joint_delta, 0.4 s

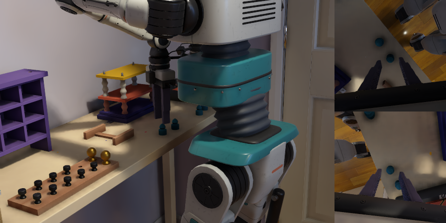R joints 72 62 -93 133 71 -82 0, 313 -228 59, 0 0 -100, 95 -30 0, 52. L joints 100 8 -119 120 85 -62 -2, 281 14 59, 0 0 -100, -92 39 0, 52. Torso joints 393. Base. Camera -673 1049 510, 64 -71 -29, -75 -66 -4

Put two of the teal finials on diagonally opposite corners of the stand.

R495499497498493504500500 L495499497496496502499500 B500500500
